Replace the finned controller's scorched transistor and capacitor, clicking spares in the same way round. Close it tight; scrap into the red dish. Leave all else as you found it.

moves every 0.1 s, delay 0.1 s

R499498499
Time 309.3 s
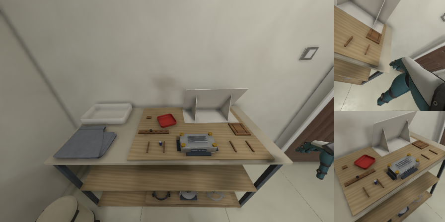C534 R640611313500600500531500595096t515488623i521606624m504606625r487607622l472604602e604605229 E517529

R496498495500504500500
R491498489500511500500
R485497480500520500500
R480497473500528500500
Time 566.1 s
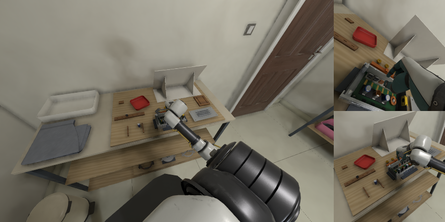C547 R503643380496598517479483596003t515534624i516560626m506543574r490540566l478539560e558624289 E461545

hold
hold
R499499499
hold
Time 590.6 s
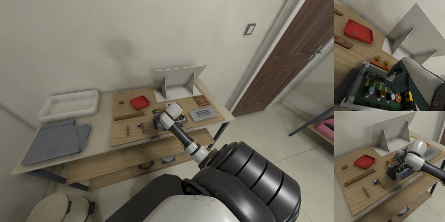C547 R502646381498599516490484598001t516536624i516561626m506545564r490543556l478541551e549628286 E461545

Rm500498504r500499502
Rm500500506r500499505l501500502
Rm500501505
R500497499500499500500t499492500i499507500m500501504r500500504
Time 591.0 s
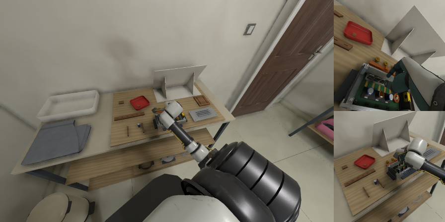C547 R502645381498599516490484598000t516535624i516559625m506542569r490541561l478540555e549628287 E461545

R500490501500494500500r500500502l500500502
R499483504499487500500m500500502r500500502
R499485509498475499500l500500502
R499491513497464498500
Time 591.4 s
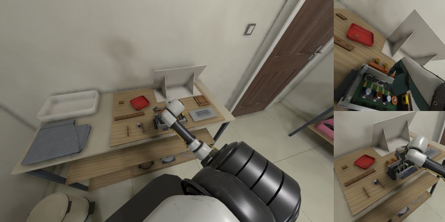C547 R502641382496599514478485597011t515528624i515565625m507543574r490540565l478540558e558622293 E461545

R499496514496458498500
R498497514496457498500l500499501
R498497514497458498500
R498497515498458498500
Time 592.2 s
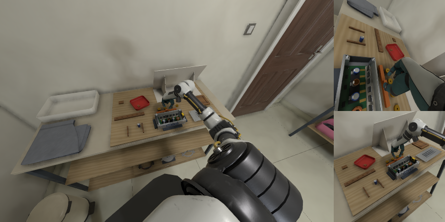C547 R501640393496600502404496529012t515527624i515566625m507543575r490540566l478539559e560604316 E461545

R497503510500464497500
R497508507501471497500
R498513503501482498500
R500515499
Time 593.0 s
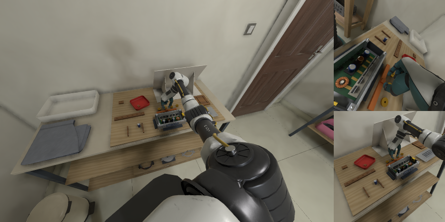C547 R500646398500600500404500473012t515527624i515566625m507543575r490540566l479539559e534596329 E461545

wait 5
R501498498
hold
hold
R500497498
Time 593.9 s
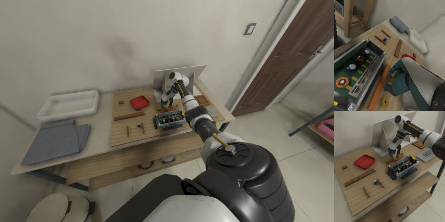C547 R501647398500600500404500473012t515527624i515566625m507543575r490540566l479539559e534596329 E461545

hold
hold
R500507498
R500514499
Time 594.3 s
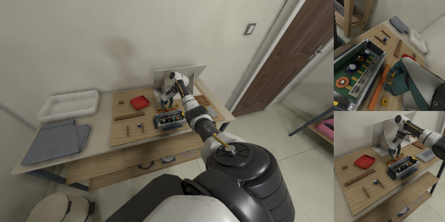C547 R501647398500600500404500473012t515527624i515566625m507543575r490540566l479539559e534596329 E461545

R499517498
R499512498
R500506498
hold
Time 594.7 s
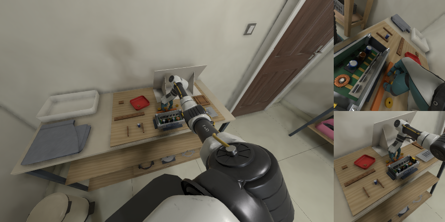C547 R501653398500600500404500473012t515527624i515566625m507543575r490540566l479539559e532595329 E461545

R500499498
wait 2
Rt500504500i500496500
hold
Ri500496500
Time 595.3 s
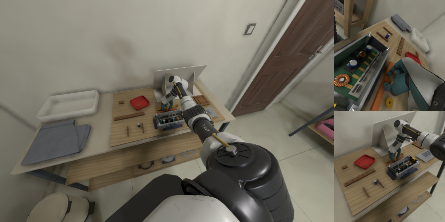C547 R500653398500600500404500473009t515529624i515565625m507543574r490540566l479539559e531595330 E461545

Rt500503500i500495500
Rt500503500
Rt500499500i501494500
Rt501507498i501492497m500500499
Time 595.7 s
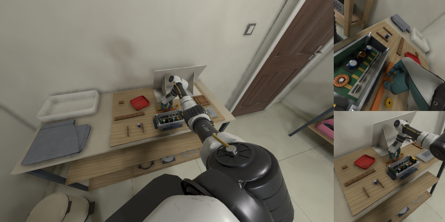C547 R500653398500600500404500473006t515531624i515561626m507543574r490540566l479539559e531595330 E461545

Rt502522492i504477490m500500497r500500497l500500498
Rt505536483i507466481
Rt505538481i508464479m500500497r500500497l501500497
Rt505538480i508464478m500500497r500500497
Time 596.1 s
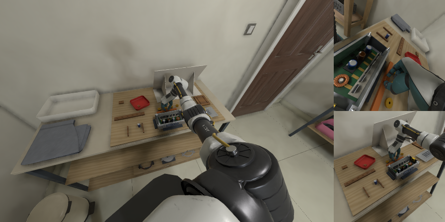C547 R500653398500600500404500473002t515533624i516558625m507543572r490540564l479539558e531595330 E461545

Rm500500497r500500497l501501498
Rm500500497r500500497l500500498
Rm500500497r500500497l500500498
hold
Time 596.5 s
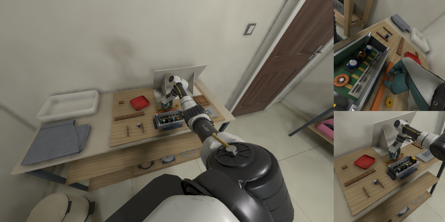C547 R500653398500600500404500473002t515534623i516558625m507544568r490540560l479539554e531595330 E461545

R500497498m500500497r500501497l500501498
R500491498
R500482498m500500497l500501498
R500470498
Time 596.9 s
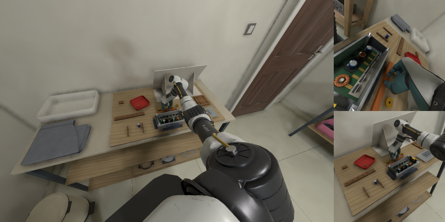C547 R501652398500600500404500473002t515534623i516558625m507544565r490541557l479540552e531595329 E461545

R500462497t506537481m500501498r499501499l500501499
R502462491
R504468484
R507482473t506536481i508464479r500502499
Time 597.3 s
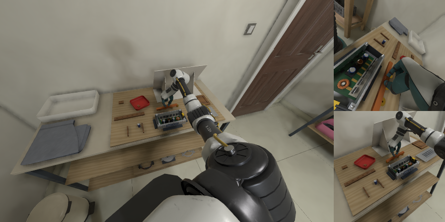C547 R501640396500600500404500473002t515534623i516558625m507545563r490542556l478541551e537596328 E461545

R509493466
R509500467
R507499474
R503499485
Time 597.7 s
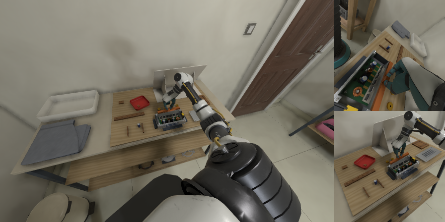C547 R504638385501600500404501473002t515534623i516558625m507545563r490543556l478541551e552601322 E461545

hold
hold
hold
hold
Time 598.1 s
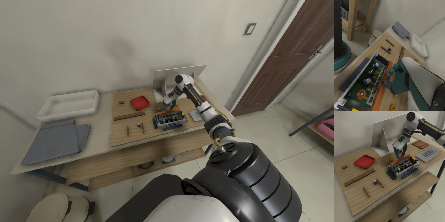C547 R505638382500600500404500473002t515534623i516558625m507545563r490543556l478541551e557602319 E461545

Rt505535482i507465480
hold
hold
hold
hold
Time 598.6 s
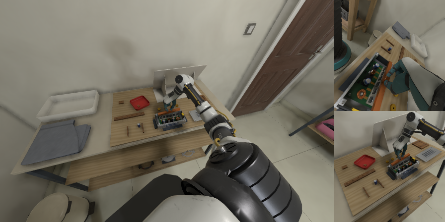C547 R505638382500600500404500473002t515534623i516558625m507545563r490543556l478541551e556602319 E461545

hold
R500502498501503500500
R499508499501505500500
R499509500500504500500
R499506501
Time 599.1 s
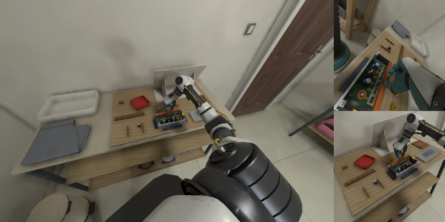C547 R504641383500600501403500477002t515534623i516558625m507545563r490543556l478541551e557603318 E461545

R498502503
R498500504
R498497503
R500497500
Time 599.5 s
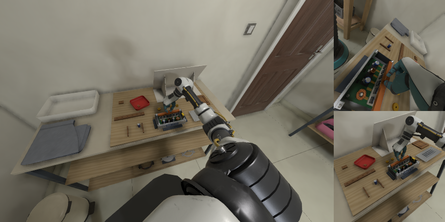C547 R504643384500600500403500478002t515534623i516558625m507545563r490543556l478541551e555603319 E461545

R500499499
R500502499
R499504498
R500503498
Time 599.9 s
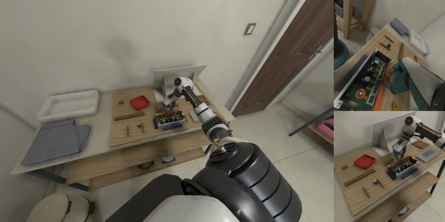C547 R504644385500600500403500478002t515534623i516558625m507545563r490543556l478541551e554604319 E461545

Rt507535482i507465480
R500498499
R500497499
hold
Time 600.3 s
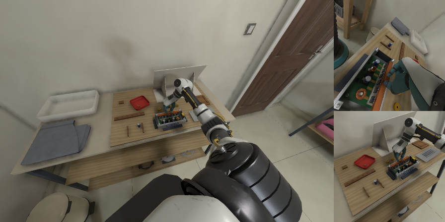C547 R504645384500600500403500478002t515534623i516558625m507545563r490543556l478541551e554604319 E461545

hold
R500500499
R500504498
R500507498
R500506498
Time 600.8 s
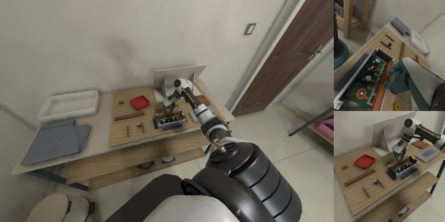C547 R504646385500600500403500477002t515534623i516558625m507545563r490543556l478541551e553604319 E461545

hold
R499499498
hold
hold
hold
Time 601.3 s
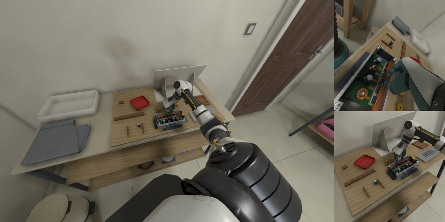C547 R504649384500600500403500477002t515534623i516558625m507545563r490543556l478541551e553605318 E461545

hold
hold
R499498499
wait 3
R500499499t503519493i503481492
Rt500501500i500499500
Rt500498500i500502500
Rt500496500i500504500
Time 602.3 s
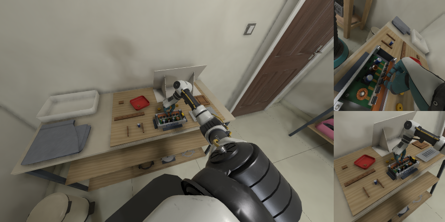C547 R504649385500600500403500477004t515533624i516559625m507545563r490543556l478541551e552605318 E461545

Rt500495500i499506500m500500502r500499502l500499501
Ri499507500m500497504r500496504l501497503
Ri499507500m500499507r500499505l501498505
Rt500499500i499506500m499500504r500499503
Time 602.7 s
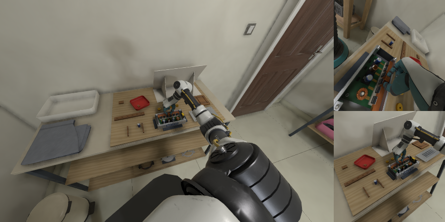C547 R504649385500600500403500478010t515528624i515564625m507544565r490542558l478540552e552605318 E461545

R499493498m499500503r500501504l500500502
R500482498t500504500i500499500m499500505r500499505l500500504
R500474498t501514497i502487497m500500503r500500503l500500502
R500473498t503526491i504474491m500501499r500500499l501501499
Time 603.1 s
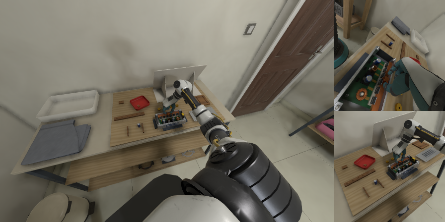C547 R504646384500600500403500478013t515528624i515569625m506543570r490541563l478539557e553605319 E461545

R500480498t500501500i500499500m500501502r500500501l501500501
R500489499t499486504i498511504l500500502
Ri498511504m500500502l500500502
Rm500500501r500500501l500500501
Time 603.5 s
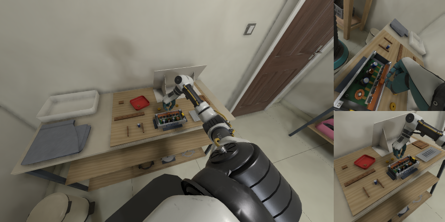C547 R504639384500600500403500478001t515536623i516561624m506544573r490541565l479539559e555602320 E461545

hold
Ri500501500
Rt500496500i500507501m500500504
Rt500484502i499520502m499504521
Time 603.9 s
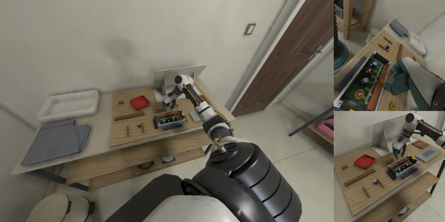C547 R504639385500600500403500478012t515527625i515566625m506544574r490541566l479539559e555602320 E461545

Rt500471501i505531501m498526543
Rt500467498i506530498m497549544
Rt500476496i507519497m501558526
Ri505509498m502535507
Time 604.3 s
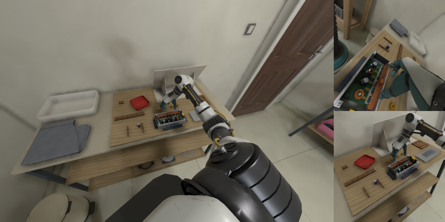C547 R504639385500600500403500478079t515496625i520600626m504579623r490541566l479539559e555602320 E461545

Rm503517500
hold
Rm500503500
hold
R500498497500503500500t500512502i500493501m500493500
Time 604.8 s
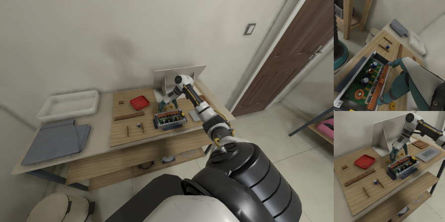C547 R504639385500600500403500478096t515488623i524604625m507606626r490541566l479539559e555602320 E461545

R500498492500513500500t500517502i500488501m500488500
R501499487500525500500t500515501m500489500
R501499481500534500500t500511500m500489500
R501499479501538500500t500511500i500494499m500489500
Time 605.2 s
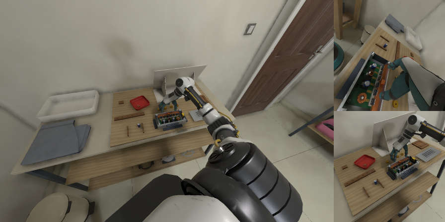C547 R504639382500600500400500494076t515503625i523592627m506596626r490541566l479539559e563602316 E461545

R500499478500539501500t500513500i500491500m500488500
R499500478500539501500t500512500i500490500m500488500
R498501479500538501500t500509500i500490500m500488500
R498507485500528501500t500509500i500490500m500487500
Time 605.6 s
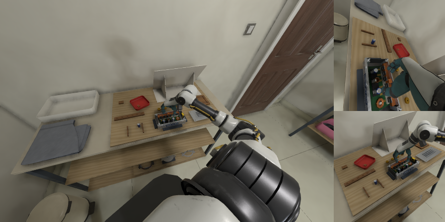C547 R504640375501600500411500545050t515517625i524583626m506581626r490541566l479539559e580598306 E461545

R498514492500516501500t500509500i500487500m500487500
R499513497500507500500t500505500i500486500m500494500
Rt500504499i500493499m500495499
Ri500497499
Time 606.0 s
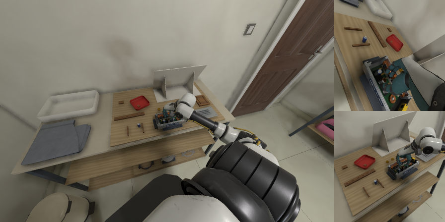C547 R504644371499600500427499568025t515527625i524568626m506566626r490541566l479539559e580605299 E461545

Rt501512497i499495498m500493498r500500499l500500499
R499499499t500502500i500499500m500499500r500499500l501500500
Rt501512497i499493499m500494498r500500498l500500499
Rt500499500i500501500m500500501r500500501l500500501
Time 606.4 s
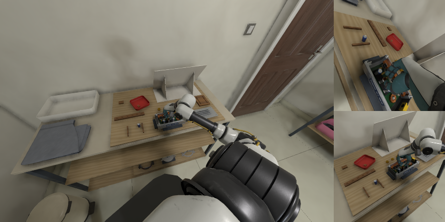C547 R504644371500600500427499568012t515535623i523562624m506561624r490540565l479539559e580605299 E461545

Rt500495502i501501501m500502501
Rt499492502i501503501
hold
hold
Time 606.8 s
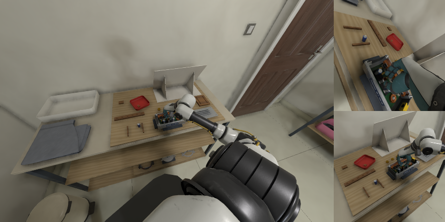C547 R504644371500600500427499568016t515532624i524563625m506562625r490540566l478539560e580605299 E461545

hold
hold
R499499500
hold
hold
R499498500
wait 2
R499506499
R498513500500501500500
